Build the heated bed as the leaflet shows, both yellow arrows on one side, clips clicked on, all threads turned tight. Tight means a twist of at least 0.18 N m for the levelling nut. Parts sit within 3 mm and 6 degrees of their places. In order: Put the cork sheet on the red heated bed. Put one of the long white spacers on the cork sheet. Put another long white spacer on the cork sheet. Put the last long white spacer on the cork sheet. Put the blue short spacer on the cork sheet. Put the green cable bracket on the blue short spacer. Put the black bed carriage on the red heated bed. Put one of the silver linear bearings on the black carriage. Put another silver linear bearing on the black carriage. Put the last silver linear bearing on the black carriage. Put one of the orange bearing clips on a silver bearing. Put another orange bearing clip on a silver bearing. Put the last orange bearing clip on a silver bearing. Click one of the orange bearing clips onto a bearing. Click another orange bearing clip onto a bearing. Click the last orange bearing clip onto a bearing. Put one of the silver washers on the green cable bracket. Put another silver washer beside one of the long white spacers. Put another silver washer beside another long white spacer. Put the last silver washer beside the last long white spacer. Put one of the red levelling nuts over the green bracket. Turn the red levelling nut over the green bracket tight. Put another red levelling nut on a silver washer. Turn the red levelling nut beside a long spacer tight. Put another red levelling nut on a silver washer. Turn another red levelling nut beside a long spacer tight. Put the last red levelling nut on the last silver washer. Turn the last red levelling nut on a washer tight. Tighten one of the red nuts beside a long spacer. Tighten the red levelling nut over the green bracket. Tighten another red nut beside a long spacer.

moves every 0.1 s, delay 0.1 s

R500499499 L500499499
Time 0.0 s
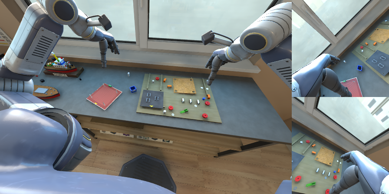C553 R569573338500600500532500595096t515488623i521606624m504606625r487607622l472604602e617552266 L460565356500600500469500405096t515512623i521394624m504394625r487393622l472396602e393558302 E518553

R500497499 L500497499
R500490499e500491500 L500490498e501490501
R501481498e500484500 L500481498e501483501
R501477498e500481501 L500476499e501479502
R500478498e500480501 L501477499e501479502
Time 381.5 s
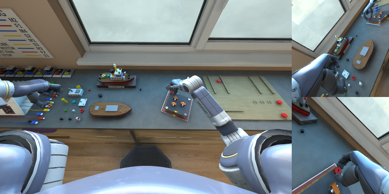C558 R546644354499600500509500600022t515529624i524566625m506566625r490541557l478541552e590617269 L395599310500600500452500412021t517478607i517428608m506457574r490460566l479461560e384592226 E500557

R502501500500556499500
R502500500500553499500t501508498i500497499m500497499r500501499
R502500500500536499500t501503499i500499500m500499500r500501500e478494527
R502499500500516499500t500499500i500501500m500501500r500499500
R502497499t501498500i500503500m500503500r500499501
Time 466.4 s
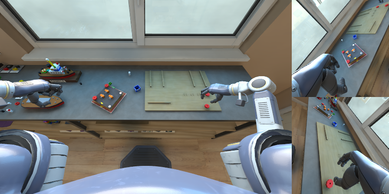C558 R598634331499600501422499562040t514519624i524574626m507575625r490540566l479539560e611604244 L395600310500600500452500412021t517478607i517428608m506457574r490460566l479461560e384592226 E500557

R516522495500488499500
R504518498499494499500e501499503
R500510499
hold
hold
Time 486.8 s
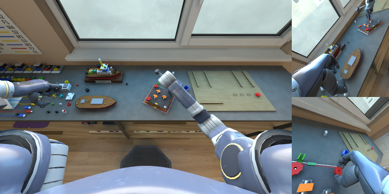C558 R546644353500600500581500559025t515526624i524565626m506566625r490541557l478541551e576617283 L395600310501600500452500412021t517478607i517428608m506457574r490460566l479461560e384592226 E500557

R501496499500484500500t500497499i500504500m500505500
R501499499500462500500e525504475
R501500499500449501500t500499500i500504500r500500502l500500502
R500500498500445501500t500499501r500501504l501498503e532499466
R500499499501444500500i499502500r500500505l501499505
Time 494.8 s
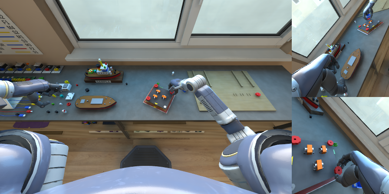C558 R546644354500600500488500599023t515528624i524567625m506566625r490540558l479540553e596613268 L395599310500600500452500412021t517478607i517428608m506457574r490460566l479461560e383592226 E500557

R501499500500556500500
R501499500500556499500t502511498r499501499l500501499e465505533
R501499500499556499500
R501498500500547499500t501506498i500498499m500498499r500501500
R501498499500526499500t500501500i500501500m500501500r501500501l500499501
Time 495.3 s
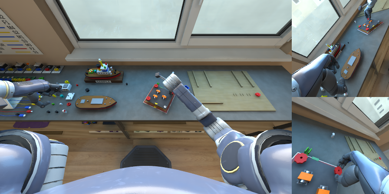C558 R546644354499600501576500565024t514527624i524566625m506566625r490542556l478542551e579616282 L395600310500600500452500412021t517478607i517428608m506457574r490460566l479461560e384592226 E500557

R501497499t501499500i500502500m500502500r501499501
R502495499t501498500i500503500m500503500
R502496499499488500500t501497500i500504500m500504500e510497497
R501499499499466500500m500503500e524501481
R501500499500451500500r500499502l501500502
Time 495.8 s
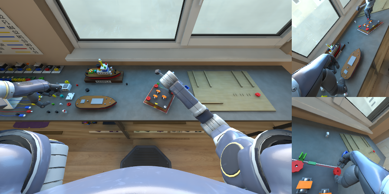C558 R546643354500600500565500576032t514523624i524570625m506570625r491541558l478541552e582616280 L395600310501600500452500412021t517478607i517428608m506457574r490460566l479461560e384592226 E500557

R500500498500445500500m500501500r499499504l500500502e533499466
R500499498500444500500l501499505
R501500499500444500500l500499503e535483481
R501500499500446500500r500501504l500500503
R501500499500449501500l500500502
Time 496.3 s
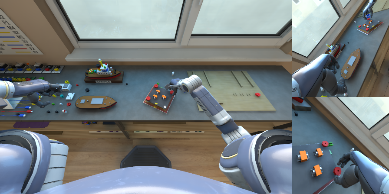C558 R546643354501600500478501597033t514523625i524571625m506571625r490540562l478540556e596613269 L395600310501600500452500412021t517478607i517428608m506457574r490460566l479461560e384592226 E500557

R501500499500451501500r500501503
R502499500500452501500r500500502
R501498500500451501500t501500500l500500501
R500498500500449501500
R499499500500446501500
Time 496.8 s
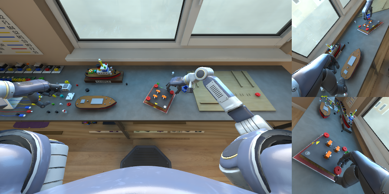C558 R546643354501600500405501531033t515523625i524571625m506571625r490540566l478540559e604598280 L395600310500600500452500412021t517478607i517428608m506457574r490460566l479461560e384592226 E500557

R499499500500445500500
R500499499500444500500l501499501e474473548
R500499499500444501500
R500499500500446501500t500503500i500499500m500498500
R500501499500463500500t500506500i500496500m500496500
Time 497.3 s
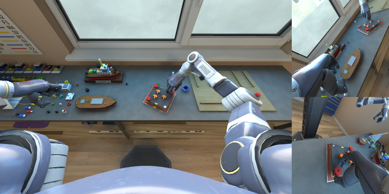C558 R546643354500600500419500442033t515523625i524571625m506571625r490540566l479539560e593587299 L395599310500600500452500412021t517478607i517428608m506457574r490460566l479461560e384592226 E500557

R501504498501484499500t500505500m500496500
R502504498i500496500m500496500
R502502499500503500500t500503499i500501500m500500499l500500499
R501501499500521500500t501508498i500499500m500499499r500500498l500501498e515506489
R501501499500542500500t501512497i499497499m500497499r500500497l501500497
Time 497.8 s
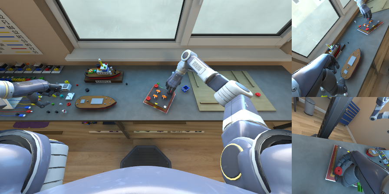C558 R546644354501600500426501433025t514527624i524568625m506567624r490540566l479539559e589585304 L395600310501600500452500412021t517478607i517428608m506457574r490460566l479461560e384592225 E500557

R501500498500553500500l501500497e537522460
R501500498500556501500i499495499m500495499r500500497l501500497
R500500498501556501500t503510498r500500497
R500500499501556500500l500500498e520521454
R500500499500553500500r500500497l500500498
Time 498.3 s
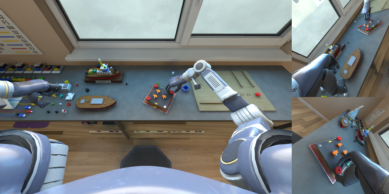C558 R546644354501600500404501528023t514529624i523567625m506567625r490540561l479539555e604597281 L395599310501600500452500412021t517478607i517428608m506457574r490460566l479461560e384592226 E500557

R500500499500549501500
R500500499501547501500r500501497l500501498
R500500499501546500500
R500500499500547500500
R500500500500549500500r499501498l500501499
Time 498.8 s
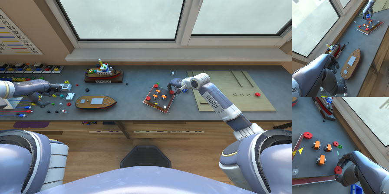C558 R546644354500600500461500592023t515529624i523568625m506566625r490541558l479540552e602607268 L395600310500600500452500412021t517478607i517428608m506457574r490460566l479461560e384592226 E500557

R500499500500552500500e470523507
R501499500500554500500
R501500500500556500500r500502499l500501499e465511528
R501500500500556499500
R501499500500554499500t502509498i500496499m500497499r500501500
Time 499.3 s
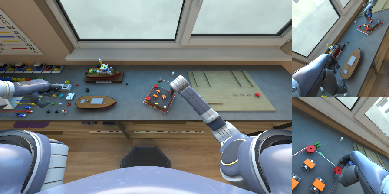C558 R546644354499600500549501587023t515528624i523567625m506566625r490543556l478542551e589615274 L395600310500600500452500412021t517478607i517428608m506457574r490460566l479461560e384592226 E500557

R501499500500536499500t501504500i500499500m500499500r500499500
R501498500500515499500t500499500i500501500m500501500l500499501
R502496499t501498500i500503500m500502500
R502496499499497500500t501498500i500504500m500504500e505496503
R501497500499478500500t501498500m500503500e518498490
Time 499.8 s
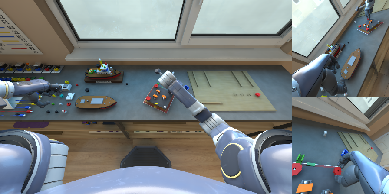C558 R546643354500600500580500560028t515525625i524569625m506568625r490542556l478541552e579615284 L395599310500600500452500412021t517478607i517428608m506457574r490460566l479461560e384592226 E500557

R501499500500456500500i500501500
R501500498500446500500t500497500m500501500r500500503l501500502e534501465
R500499498500445500500r500499504l501498503
R500499498500444500500i500501500m500501500l501499505e535486476
R501500499500444500500r500499506
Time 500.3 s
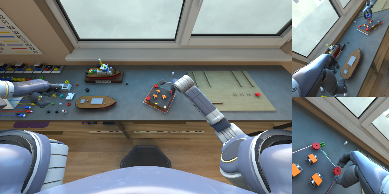C558 R546643354501600499498501600033t515522625i524571625m506570625r490541560l478539555e596612270 L395599310501600500452500412021t517478607i517428608m506457574r490460566l479461560e384592226 E500557

R501500499500447501500l500500503
R501500499500450501500r500499504
R501499499500452501500r500500502l500500502
R501499500500452501500r500500502
R501499500500450501500
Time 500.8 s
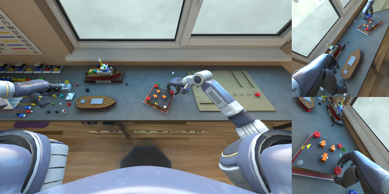C558 R546643353501600500418501557034t515522625i524572625m506571625r490540565l478540559e606600274 L395600310500600500452500412021t517478607i517428608m506457574r490460566l479461560e384592226 E500557

R500498500500447501500
R500498500500445501500l501499501e483478545
R500499500500445501500
R500499500500445500500
R499499499500445500500e462474545
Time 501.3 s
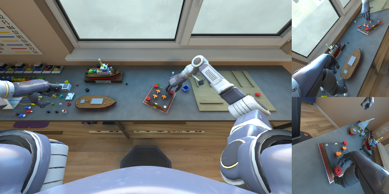C558 R546643354500600500408500460034t515522625i524572625m506571625r490540566l479539560e595588297 L395600310500600500452500412021t517478607i517428608m506457574r490460566l479461560e384592226 E500557

R500499499500453500500
R501499499500474500500
hold
hold
hold
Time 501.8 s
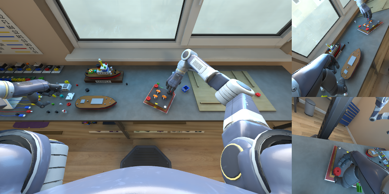C558 R546643353500600500434500425034t515522625i524572625m506571625r490540566l479539560e586583306 L395600310501600500452500412021t517478607i517428608m506457574r490460566l479461560e384592225 E500557

hold
R500502500501500500500t500504499i500498500m500498500
R500505500501499500500t500506499i500495500m500496500
hold
R501501499500505501500t500501500i500498500m500499500
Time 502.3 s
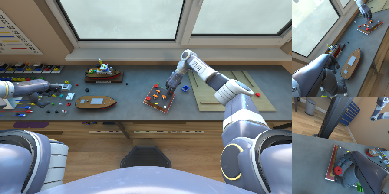C558 R546644354500600500435501424026t515527624i524568625m506568625r490540566l479539560e586583306 L395600310501600500452500412021t517478607i517428608m506457574r490460566l479461560e384592226 E500557

R501500499500525501500t501503500i500499500m500499500r500500499l500500499
R501500499500544500500t501507498i500497499m500497499r500500497l500500498e533517469
R501499498500553500500t501509498i499496499m500496499l501500497
R501499498500555500500t501509498i499495499r500500497e533523454
R500499499501556501500i499496499r500500497l501501497
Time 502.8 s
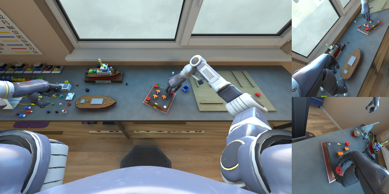C558 R546645354501600500402501481023t514528624i524567625m506567625r490540564l479539557e597590294 L395600310501600500452500412021t517478607i517428608m506457574r490460566l479461560e384592225 E500557

R500499499500556501500t502509498i499495499m500494498r500500497e520519455
R500499499500553501500i499494499r500500497l500500498e507523461
R500499500500549500500r500500497l500500498e497526468
R500499500500548500500
R500499500500548500500t502510498r500501497l500501498
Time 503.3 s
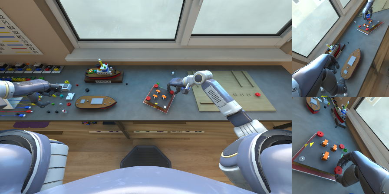C558 R546645354500600500430500571023t515528624i524566625m506566625r490540559l479539554e605603272 L395600310501600500452500412021t517478607i517428608m506457574r490460566l479461560e384592226 E500557

R500499500501550500500
R501499500500553500500
R501499500500555500500i500496499m500496499r499501499l500501499
R501499500500556499500e465513523
R501499500500556499500
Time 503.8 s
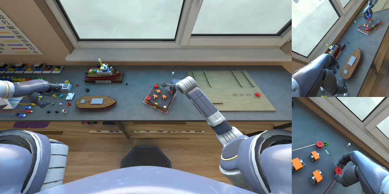C558 R546644354499600500529500596023t514527624i524565625m506566625r490541557l478541552e588617271 L395600310500600500452500412021t517478607i517428608m506457574r490460566l479461560e384592226 E500557

R501500500500556499500t502510498i499497499m500497499r500501499l500501499e466498539
R501499500500546499500t501506499i499499500m500499500
R501498500499526499500t500501500i500501500m499500500r500499500l500499500
R502497499t501499500i500502500m500501500r500499501l500499501
R502496499t501498500i500503500m500503500
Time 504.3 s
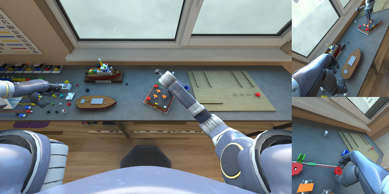C558 R546644354500600501581500559025t513526625i524566625m506566625r490541556l478541551e577616283 L395600310501600500452500412021t517478607i517428608m506457574r490460566l479461560e384592226 E500557

R501496499499488500500t501497500i500504500m501504500
R501498499500466500500t500497500i500504500e522503479
R501500498500450500500t501497500m500502500r500500502l501499502
R501500498500445500500t501499500r500501504l501498503e533499466
R500500499500444500500m500501500r500499505l501499505
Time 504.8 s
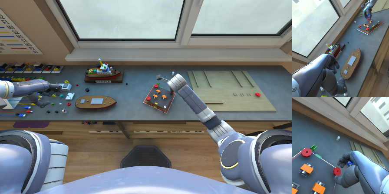C558 R546643354500600500539500592033t514522625i524571625m507570625r490541558l478540553e585617276 L395600310501600500452500412021t517478607i517428608m506457574r490460566l479461560e384592226 E500557

R500500499500444500500m500501500e535483482
R501500499501446500500r500500502l500500503
R502500499500449500500r500500502
R501500499500451500500r500500502l500500502
R501499500500451501500r500500502
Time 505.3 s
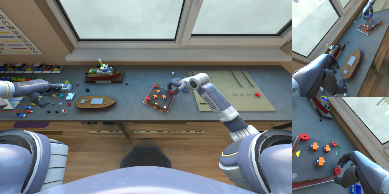C558 R546643354501600500436501577034t515522625i524571625m507571625r490540564l478539558e604605270 L395600310501600500452500412021t517478607i517428608m506457574r490460566l479461560e384592226 E500557

R501499500500451501500r500500502
R500499500500449501500
R500499499500447500500
R500498499500445500500
R500499500500444500500e474472549
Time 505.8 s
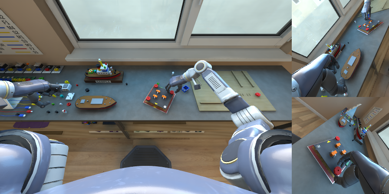C558 R546643354501600500400501491034t515522625i524571625m507571625r490540566l478539559e600594289 L395600310500600500452500412021t517478607i517428608m506457574r490460566l479461560e384592226 E500557

R500499500500444500500
R500499499500446500500t500504500i500498500m500498500
R500501499500463500500t500506500i500495500m500495500
R501504499500484500500
R502504499t500502500i500499500m500499500
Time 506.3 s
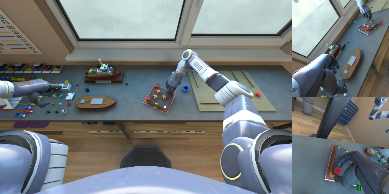C558 R546644354500600500434500424026t515527625i524567625m507567625r490540566l478539559e586584306 L395600310501600500452500412021t517478607i517428608m506457574r490460566l479461560e384592225 E500557

R502502498500503500500t500506498i500499499m500498499r500500499l501500499
R501502499500521500500t501511497i499497499m500497498r500500497l501500497e516507487
R501501499500541500500t501512497i499496499m499495498
R501500498500552500500i499495499r500500497e537523459
R501499498501556500500t502510498r500500497l501500498
